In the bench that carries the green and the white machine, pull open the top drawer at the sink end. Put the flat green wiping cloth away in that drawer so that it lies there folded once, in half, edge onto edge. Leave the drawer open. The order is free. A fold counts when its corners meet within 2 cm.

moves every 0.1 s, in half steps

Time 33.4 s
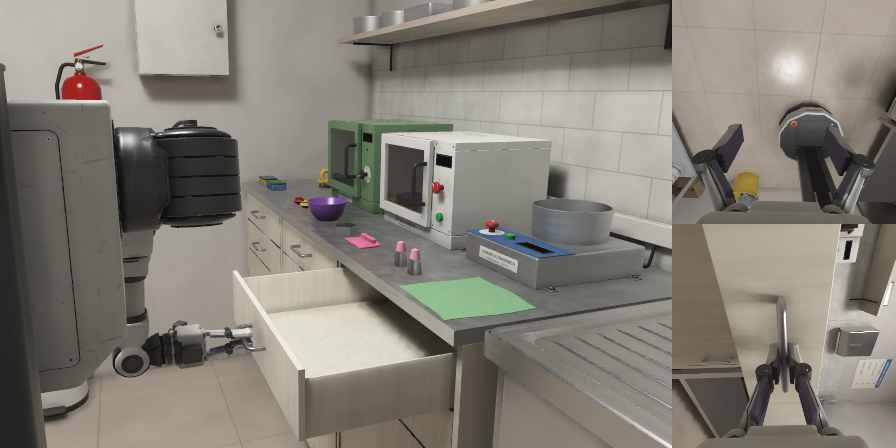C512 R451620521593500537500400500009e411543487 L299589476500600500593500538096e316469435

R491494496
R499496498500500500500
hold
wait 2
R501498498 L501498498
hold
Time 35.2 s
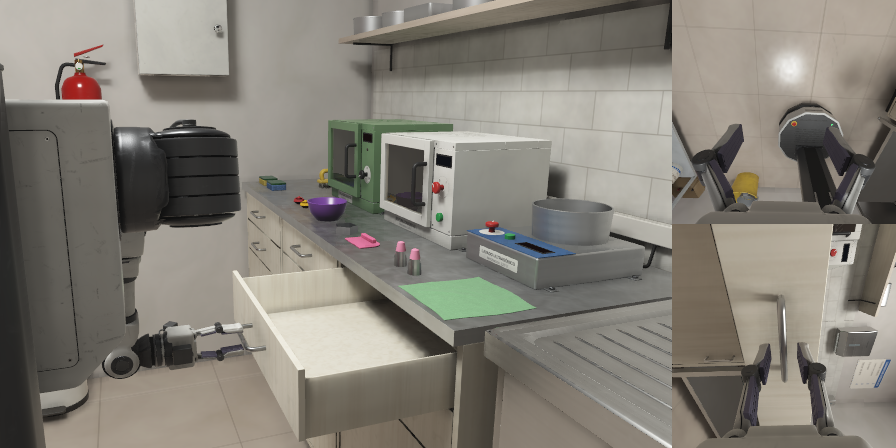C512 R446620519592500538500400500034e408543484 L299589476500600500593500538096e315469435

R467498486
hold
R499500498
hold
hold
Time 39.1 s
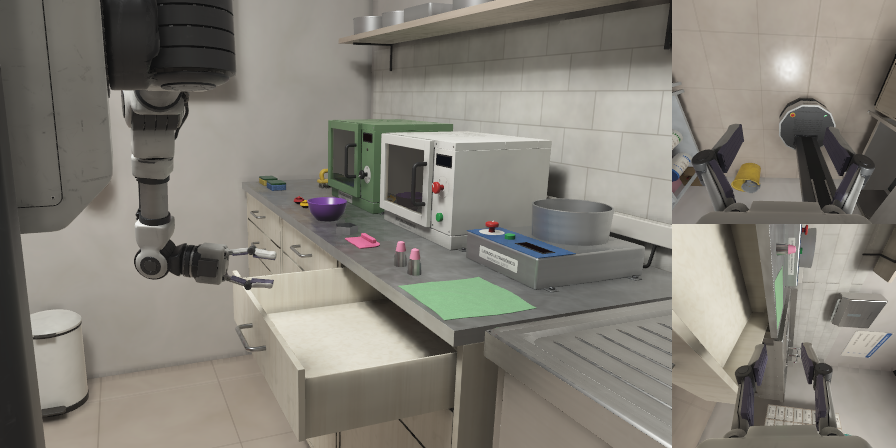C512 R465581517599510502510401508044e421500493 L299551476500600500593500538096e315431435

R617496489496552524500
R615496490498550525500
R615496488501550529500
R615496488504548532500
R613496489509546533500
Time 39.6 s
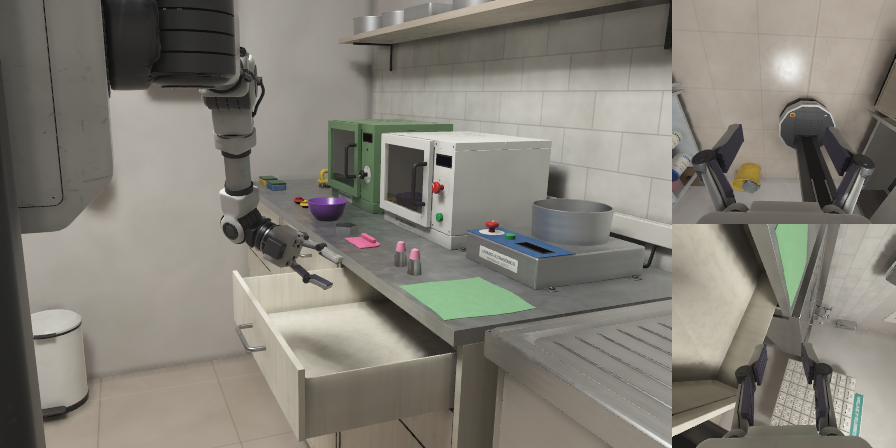C512 R495581515585533459536407499044e452491503 L299551476500600500593500538096e315431435

R610498487513544532500
R610498485516542531500
R610496487521540532500
R612496487525538533500
R610496487529536530500
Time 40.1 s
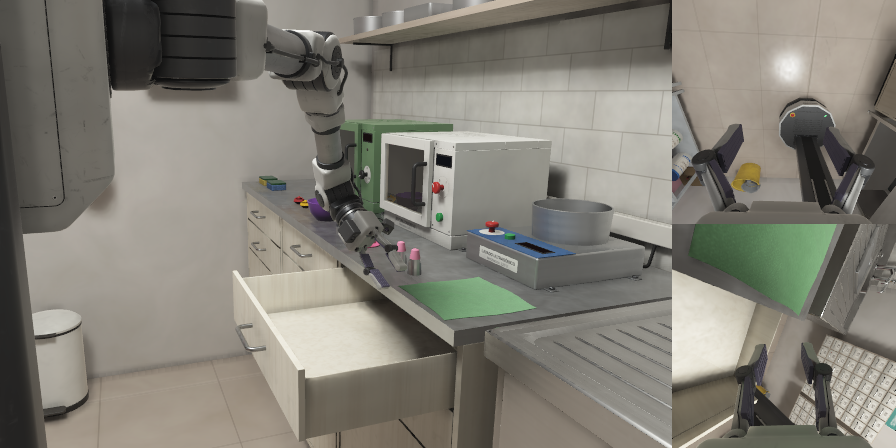C512 R524581513551562440555423468044e487483500 L299551476500600500593500538096e315431435

R610496487534534528500
R610498487538532525500
R610498487539530523500
R610496487541528520500
R610496487546528517500
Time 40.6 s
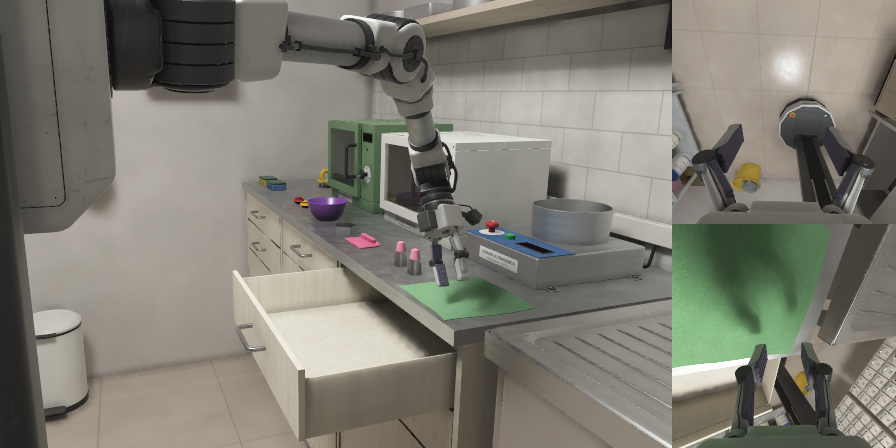C512 R556581510514590458554458428044e519479483 L299551476500600500593500538096e315431435

R612498485549528512500
R612496487550526509500
R607496488549524506500
R590496488542522501500
R568496490533516499500
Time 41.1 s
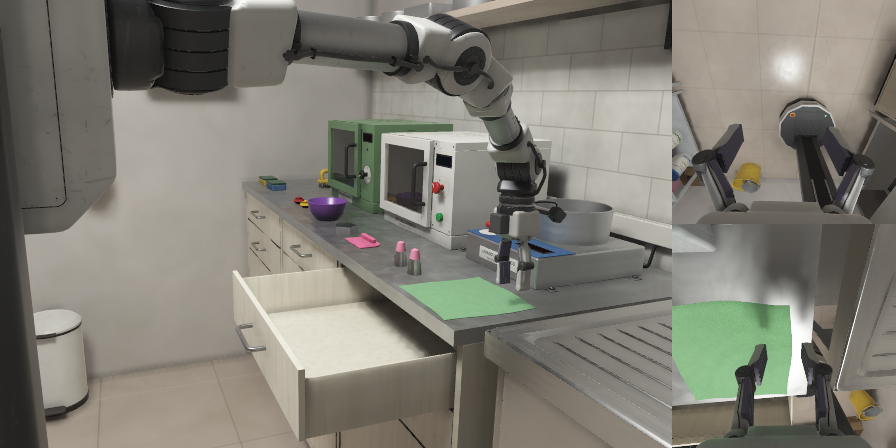C512 R583582508501600495537495407044e538483462 L299551476500600500593500538096e315431435

R538494494518508497500
hold
R496494499501500498500
hold
R497496495
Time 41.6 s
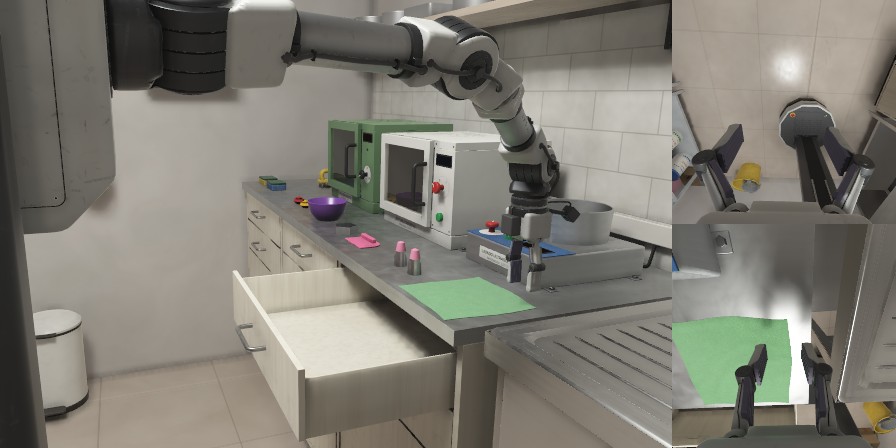C512 R586582508502600501535500407044e541484458 L299551477500600500593500538096e315431435

hold
hold
hold
hold
R490516492503500503478
R484536488503500505500
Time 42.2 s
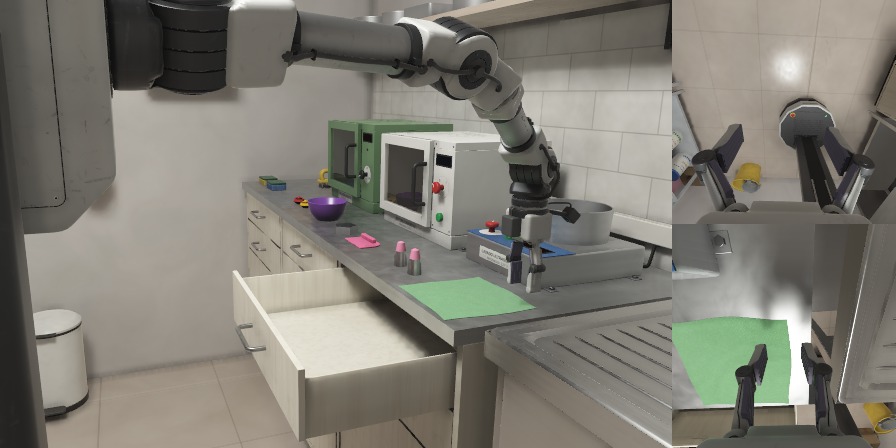C512 R587582508501600501535500406044e540485460 L299551476500600500593500538096e315431435

R486542487503500503500
R492532492
R494524493502500501500
R495518495
R497508495
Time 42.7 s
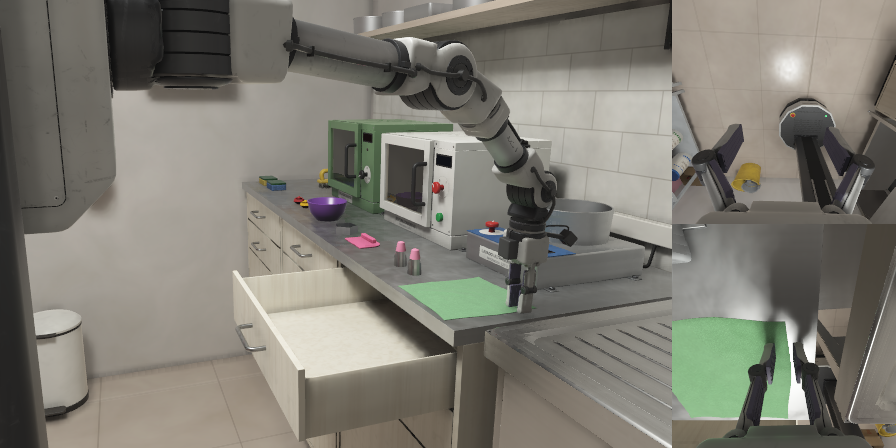C512 R585593507498600503535503407022e535491466 L299551476500600500593500538096e315431435

R497500497
hold
hold
R497500497500500500478
hold
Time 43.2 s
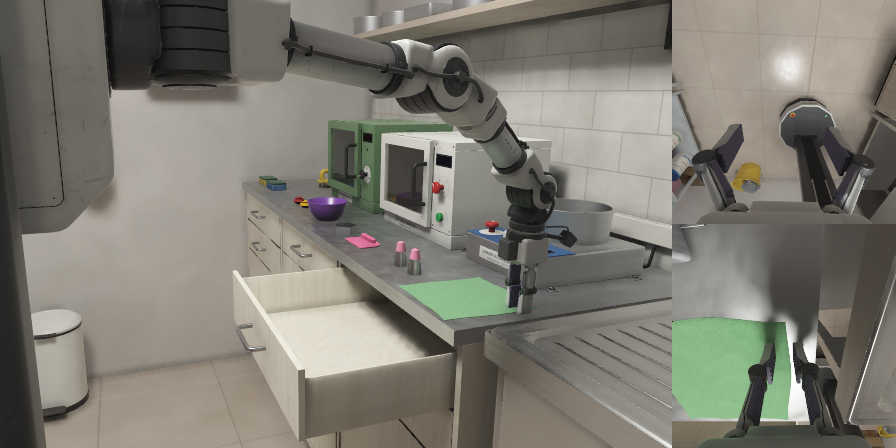C512 R585593507499600503535503407022e534492467 L299551476500600500593500538096e315431435

hold
hold
hold
hold
R493478504497500497500
R490458515495500495500
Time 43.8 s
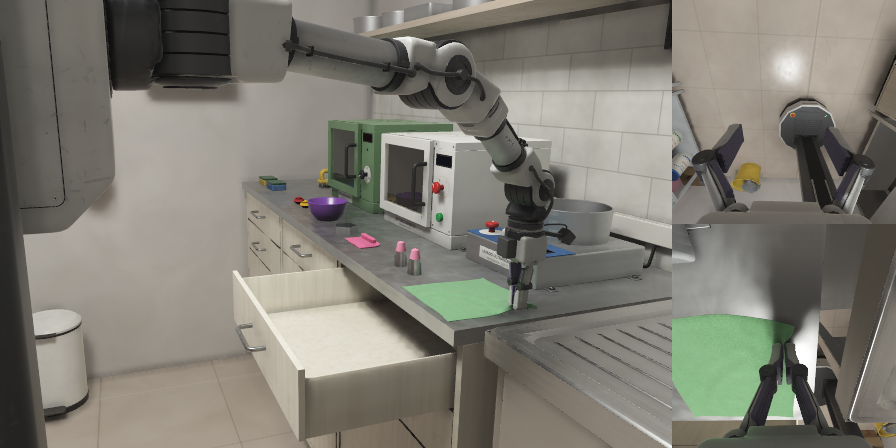C512 R584592507499600503535503407002e535490466 L299551476500600500593500538096e315431435

R483442529496502493500
R477436539500502492500
R473440553503500489500
R472450559505498488500
R471466564505500488500
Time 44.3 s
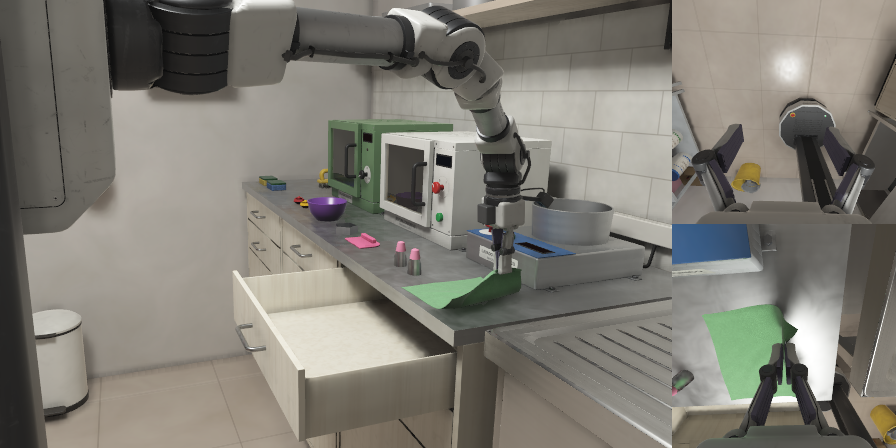C512 R579577521508600504535500406002e537480464 L299551476500600500593500538096e315431435

R469480568505500488500
R467496571504500484500
R467506571506500484500
R469516568508500483500
R470522568508500483500
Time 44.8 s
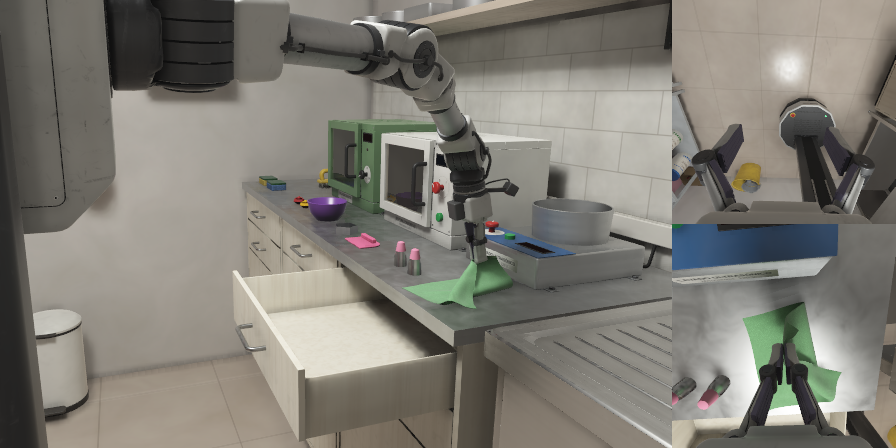C512 R571579540521597508535500406002e523482480 L299551476500600500593500538096e315431435

R473532561506500484500
R477542552505500488500
R486548524504498493500
R496544499
R501524487
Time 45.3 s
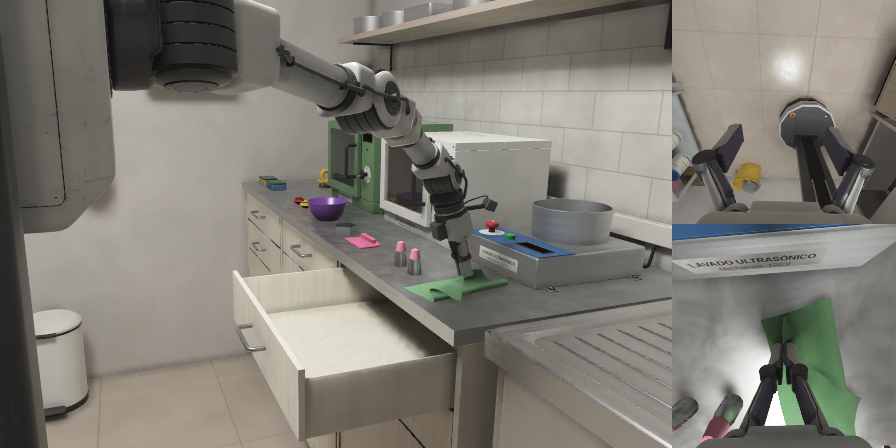C512 R567591549529595510535500406002e511500487 L299551477500600500593500538096e315431435

R499504490
hold
hold
hold
hold
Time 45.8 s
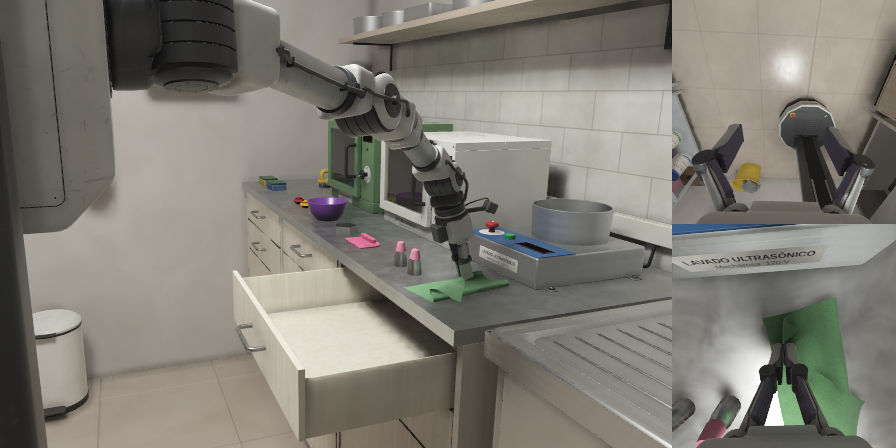C512 R567591549528595511535500406002e511501486 L299551476500600500593500538096e315431435

R498496492
R495494489
R495492491
hold
hold
hold
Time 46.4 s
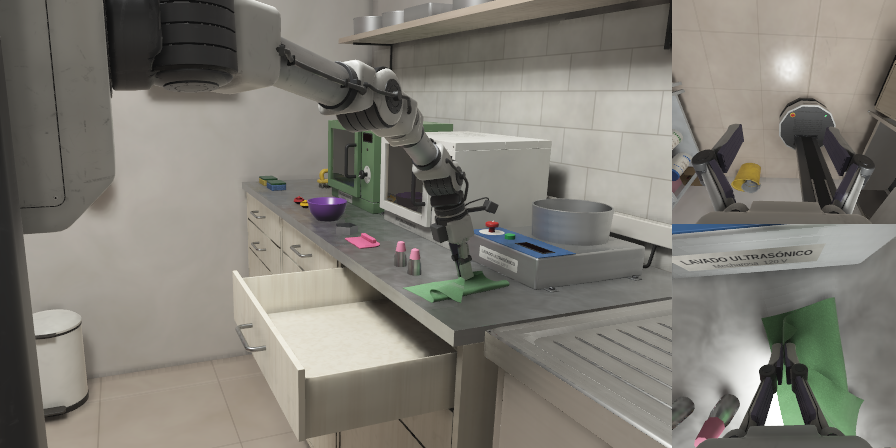C512 R567591548528595511535500406002e511499487 L299551476500600500593500538096e315431435

R498496499500488500500
R499498502500476500500
R499498504502472499500
R497498505502474499513
R496496501500482500500
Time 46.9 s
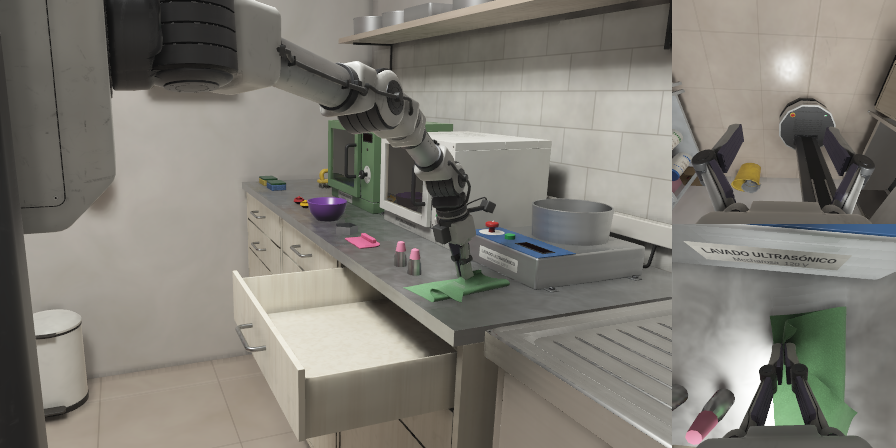C512 R567591550526595515549500413002e512500486 L299551476500600500593500538096e315431435

hold
hold
R495494497501500498500
R489490511503500495500
R481482524504500493500
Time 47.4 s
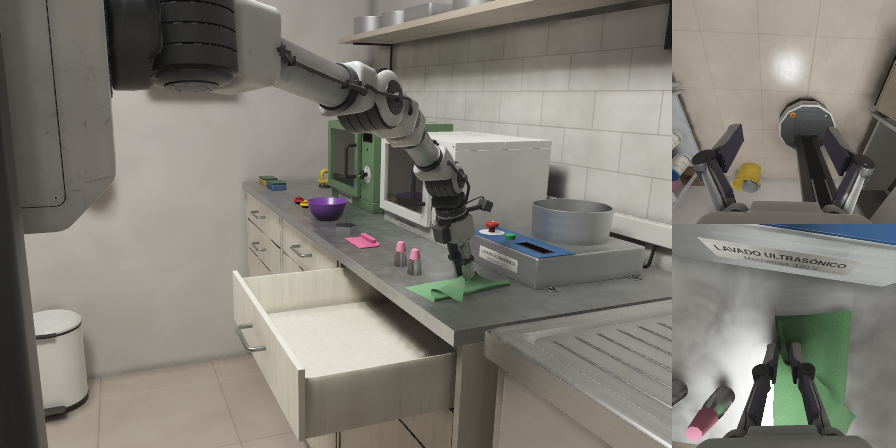C512 R567591552527595517554500416015e511500487 L299551476500600500593500538096e315431435

R483466521
R489454511
R494462502
R497482495
hold
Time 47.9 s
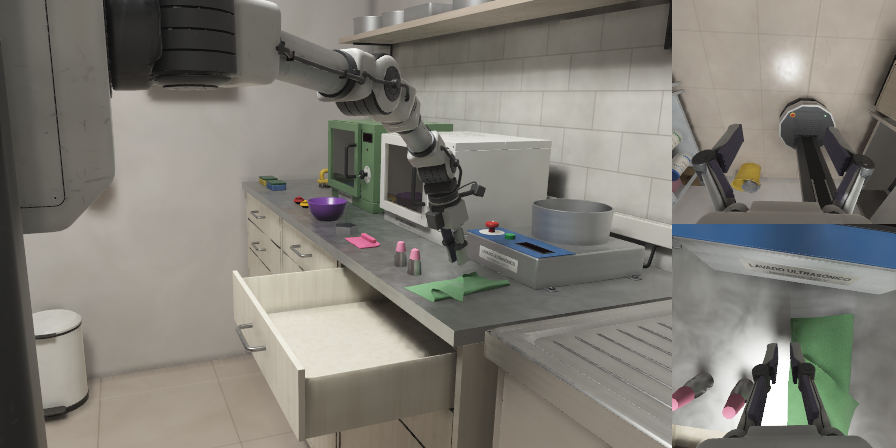C512 R564584555529594518554500416015e511493488 L299551476500600500593500538096e315431435

hold
R495496472491498506500
R489494445481494513500
R485492419473488522500
R479492404470484529525
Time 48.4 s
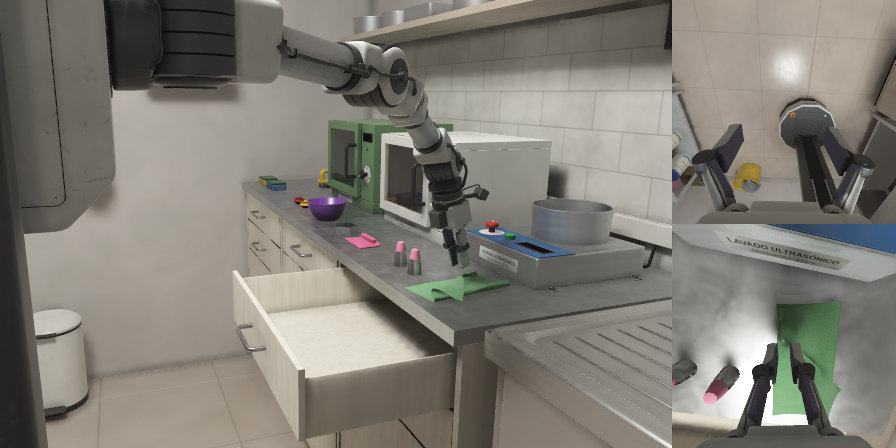C512 R564584549523597511557496418015e514489486 L299551477500600500593500538096e315431435

R479492396469482533500
R477490397472482534500
R477490398476480533500
R476490403478480533500
R478490419483482529500
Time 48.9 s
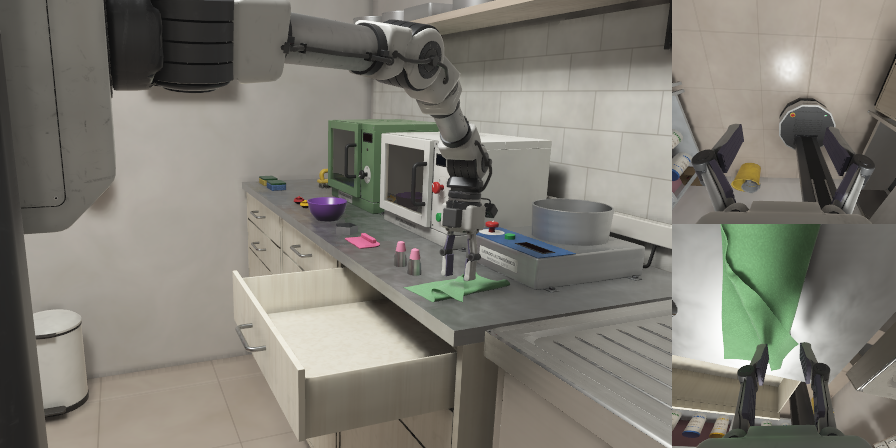C512 R559583522493599487572496431040e526482477 L299551476500600500593500538096e315431435

R481490437488486524500
R488492462
hold
R496494493498500501500
R497496495
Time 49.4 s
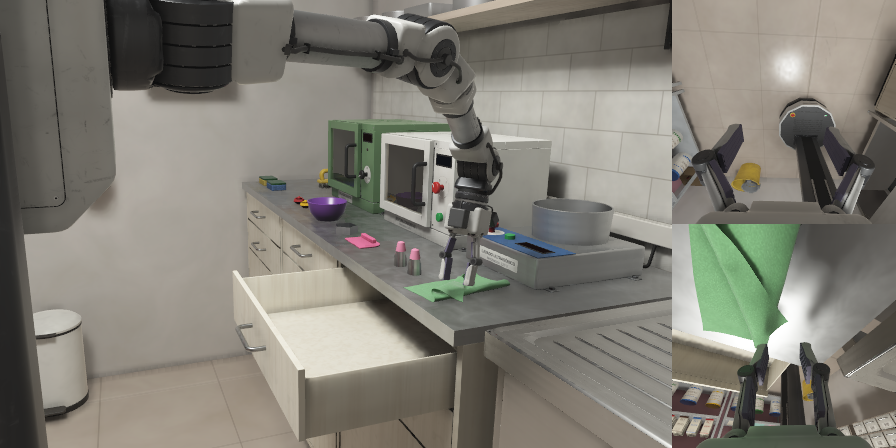C512 R557582514484597481577500436040e530481473 L299551476500600500593500538096e315431435

hold
hold
R503506497509510495482
R506516500520520489500
R508522500526524487500
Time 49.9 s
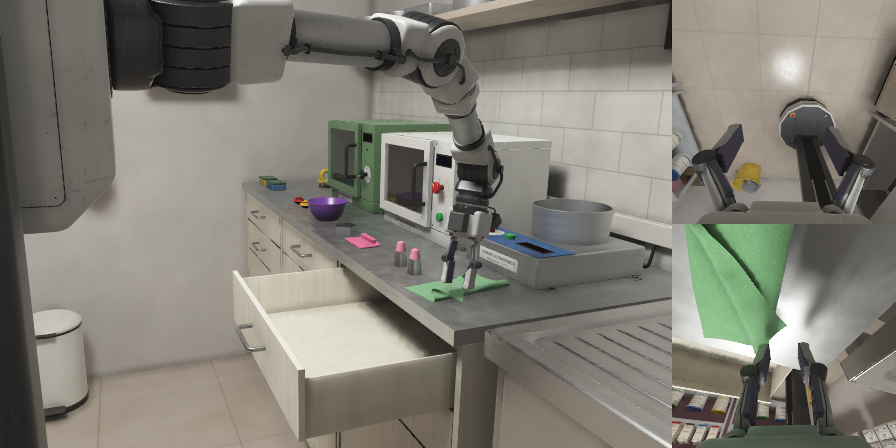C512 R557584515485598485574501432036e532480470 L299551477500600500593500538096e315431435

R505520503526524487500
R502522501524522488500
R501522502518516491500
R500522500511508495500
R499520498
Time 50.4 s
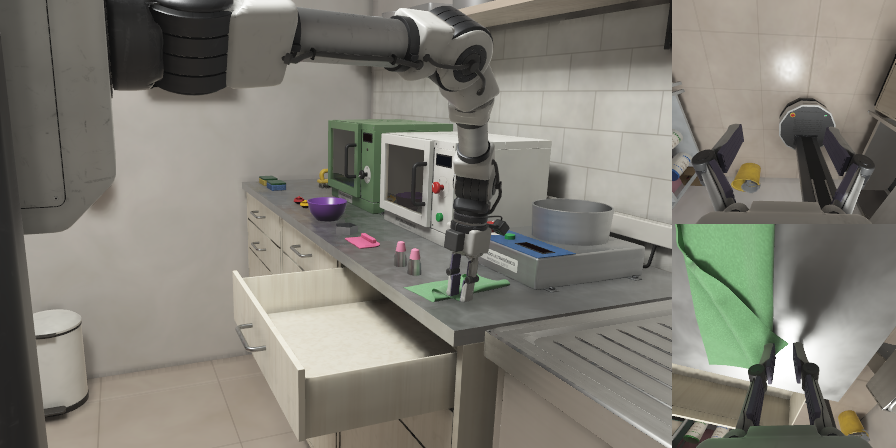C512 R559591516494600506561509421022e538481462 L299551476500600500593500538096e315431435

R499512496502502499500
hold
R498504494
hold
hold
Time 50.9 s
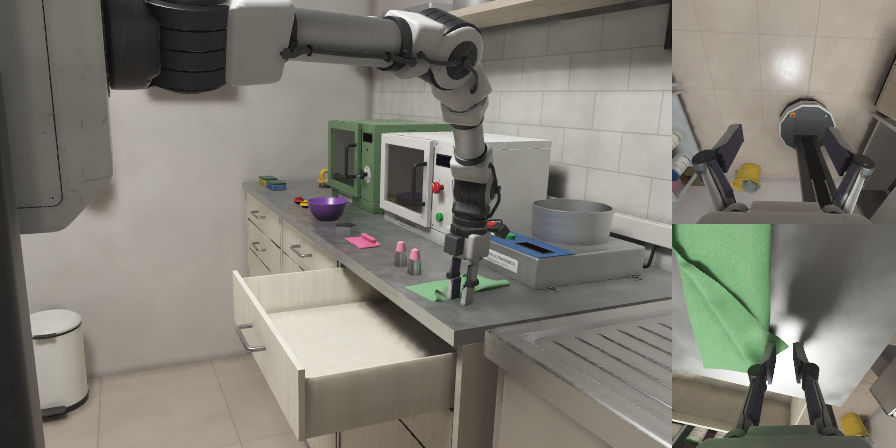C512 R559592516495600507560508420022e537481465 L299551476500600500593500538096e315431436

R497502497
R497500497501500502477
hold
hold
hold
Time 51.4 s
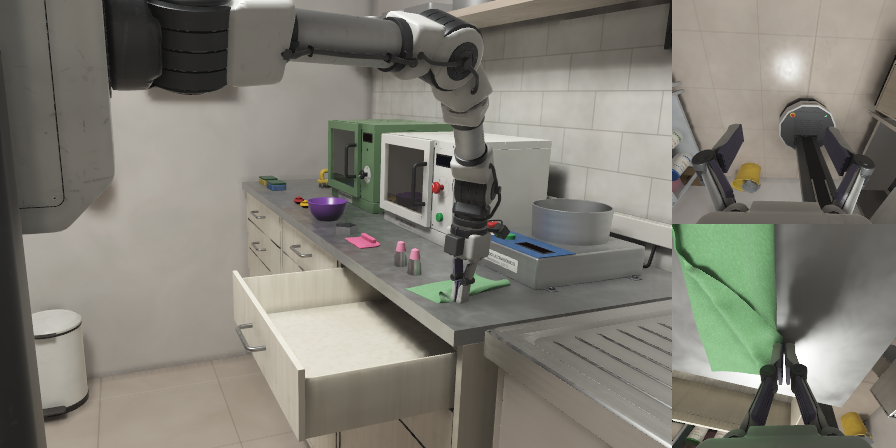C512 R559593517494600507560509420001e537481464 L299551476500600500593500538096e315431435

R497498495
hold
hold
R492484500492498494500
R485470506487494489500
